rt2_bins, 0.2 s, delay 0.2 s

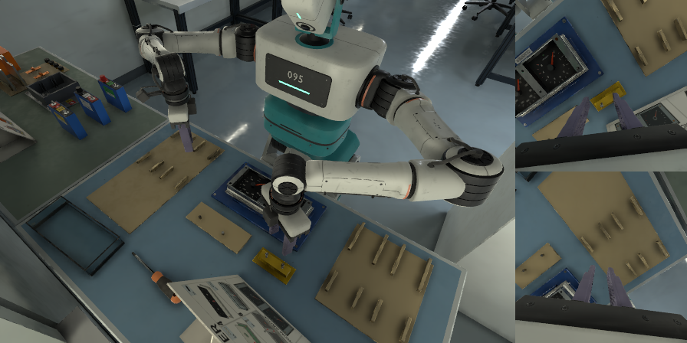R 376 -223 125, 0 0 -100, -69 -73 0, 28. L 453 183 90, -1 0 -100, 41 91 0, 54. Base. Camera 755 340 748, -52 -40 -76, -61 79 1

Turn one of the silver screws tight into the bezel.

0 128 128 128 128 128 128 199 131 131 118 129 128 134 204 128 128 128
